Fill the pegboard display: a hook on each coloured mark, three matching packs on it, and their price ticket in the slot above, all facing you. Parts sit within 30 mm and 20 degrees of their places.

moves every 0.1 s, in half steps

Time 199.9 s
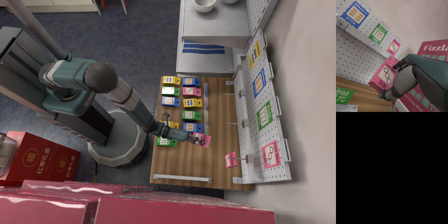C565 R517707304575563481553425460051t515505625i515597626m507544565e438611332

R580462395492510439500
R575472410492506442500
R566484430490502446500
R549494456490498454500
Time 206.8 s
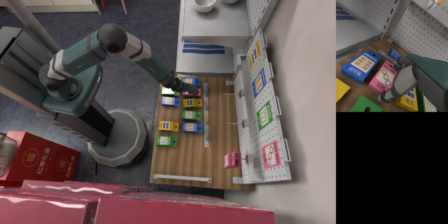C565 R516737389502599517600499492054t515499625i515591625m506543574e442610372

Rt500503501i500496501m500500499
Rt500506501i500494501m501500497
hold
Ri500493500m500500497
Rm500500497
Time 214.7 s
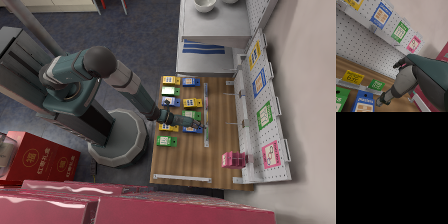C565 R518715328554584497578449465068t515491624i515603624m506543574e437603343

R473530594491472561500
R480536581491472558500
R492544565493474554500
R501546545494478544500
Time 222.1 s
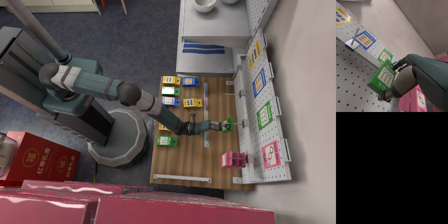C565 R552701317598510484508402484052t515500625i515591626m506545564e448651340

R500500500
hold
Rt500504500i501496500
Rt500501500i500499500
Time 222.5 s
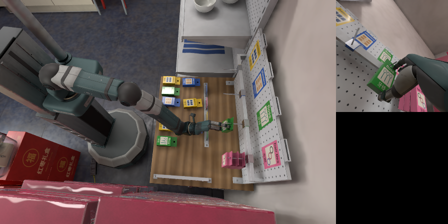C565 R552701317598510484508402484053t515500625i515591625m506545564e448651340

Rt500499500i500501500
Rt500497500i500503500
Rt500495500i500505500
Rt500491499i500510499m500499504
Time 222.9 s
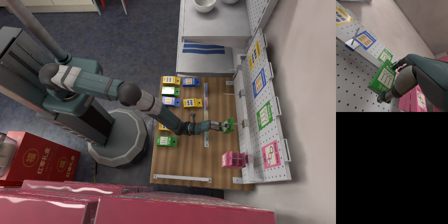C565 R552701317598510484508402484058t515497625i515594625m506545564e448651340

Rt500494499m500499507
Rm500499507
Rm500500506
hold
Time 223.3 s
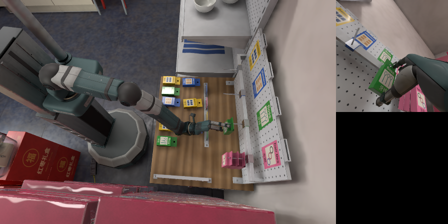C565 R552701317598510484508402484067t515491624i515602624m506543573e448651340

hold
hold
hold
hold
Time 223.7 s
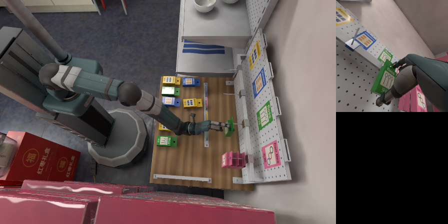C565 R552701317598510484508402484067t515491624i515602624m506544574e448651340

hold
hold
hold
R487500501
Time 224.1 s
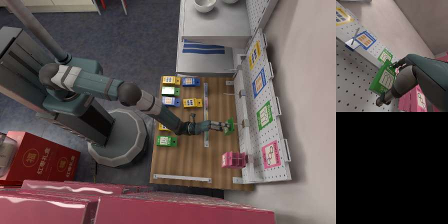C565 R552701317598510484508402484067t515491624i515602624m506544574e448651340

R469500502
R449500504
R436500505500502503500
R425508499498506518500
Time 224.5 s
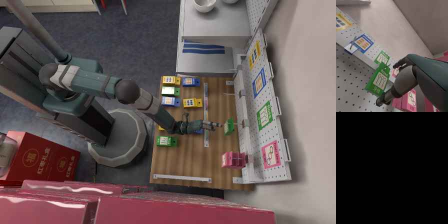C565 R541701318598513483510402484067t515491624i515602624m506544574e448645339

R418514495496512537500
R407518491494514552500
R401522491494512558500
R398524491494512561500
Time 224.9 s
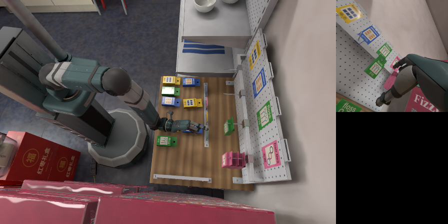C565 R521707316585545473542411485067t515491624i515602624m506544574e445625337

R398526488494510561500
R398526488494508563500
R397528490495506565500
R396528488497504564500
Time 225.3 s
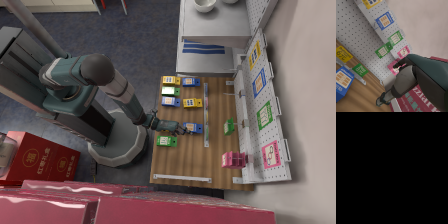C565 R499713314557575467576436486067t515491624i515602624m506544574e436606336

R398528488499502564500
R403532487501500565500
R410534486502496564500
R437542488502494558500
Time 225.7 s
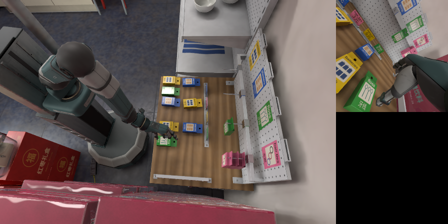C565 R479721311521592468596474487067t515491624i515602624m506544574e427593335

R466548490506492550500
R489544491506492538500
R499530493503492527500
R502514496
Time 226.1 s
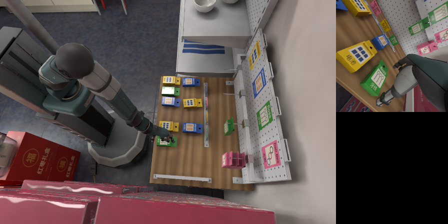C565 R476728310501596471600497492067t515491624i515602624m506544574e426593334

R501504499501498504500
hold
hold
hold
hold
hold
hold
R500500500500500500500
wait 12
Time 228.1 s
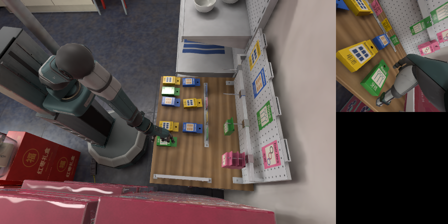C565 R476729310499596471600499493067t515491624i515602624m506544574e426593334

R500516500t500508501i500492501
R500532500
R500538500i500493501
R500534500t500504500i500495500
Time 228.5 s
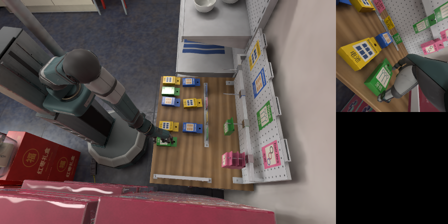C565 R476735310499596471600499493055t515499625i515594626m506544574e429597332

R500524500t500504500i500496500
R500516500t500504500i500496500
R500508500t500501500i500499500
Rt501506501i501495501m500500498
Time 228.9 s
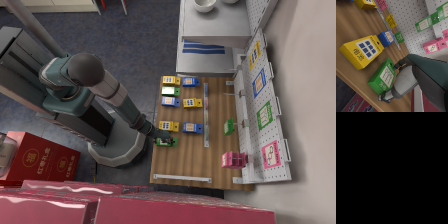C565 R476738310499596471600499493053t515500624i515592625m506544574e431600331

Ri501494501m500500497
Rt501508501i501493501m500500497
Rm500500497
Rm500500497
Rm500500497
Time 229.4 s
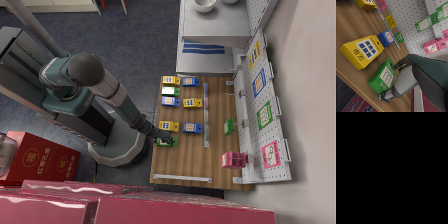C565 R476737310499596471600499493052t515501625i515592626m506544569e431600331

R500500500m500500497
R500480500
R503458500500500497500m500500497
R524438502496500484500
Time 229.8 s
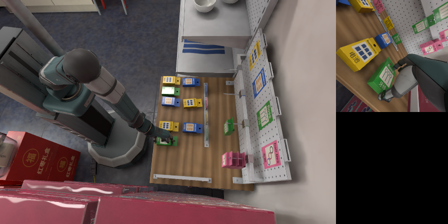C565 R476732310501596470600497492052t515501625i515592626m506544566e429597332

R548432504493500469500
R570438508490500454500
R583446510488500446500
R590454511489498442500
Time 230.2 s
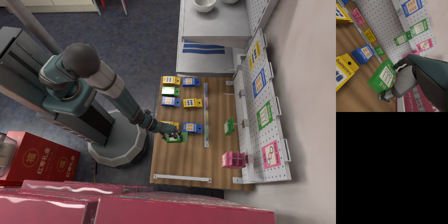C565 R492719311531588464593465494052t515501625i515592626m506544565e429595336

R592456510491498440500
R592458510492498439500
R592458510493496438500
R593458511493494438500
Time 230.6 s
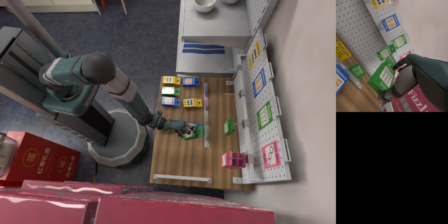C565 R512709313564566461571429498052t515501625i515592626m506544565e437606337

R593460509493494438500
R593460509495492439500
R590464509496492440500
R578476507496492443500
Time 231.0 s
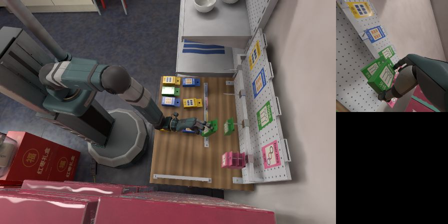C565 R530701314585537463541409503052t515501625i515592626m506544565e444623338

R564488503496492449500
R544498500497494462500
R528500501498496474500
R513500502499498487500
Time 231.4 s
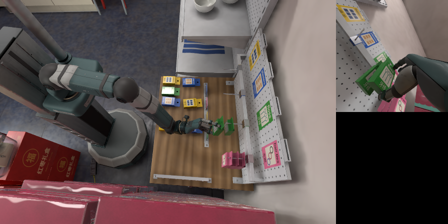C565 R541698315594509466512401506052t515501625i515592626m506544565e448641338

hold
hold
hold
R507500496499500499500
R516500493497502497500
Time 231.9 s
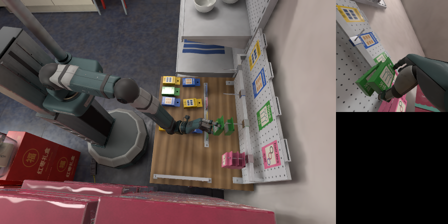C565 R541698315594508466511401506052t515501625i515592626m506544565e448643338

R519504494
R519506496
R518506499500500500500
R520506498
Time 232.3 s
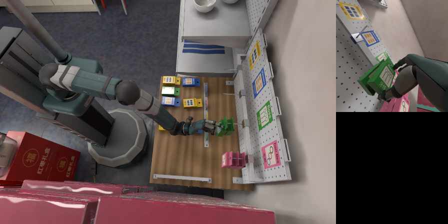C565 R545699314594507466510401508052t515501625i515592626m506544565e448647338

R523506498
R526504498500500500500
R521504499
R513502499
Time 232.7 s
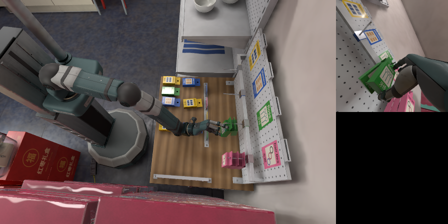C565 R550700313594507466510401508052t515501625i515592626m506544565e448652339

R506502500
hold
hold
R500500500500500500500
Rt500504500i500495500m500501500
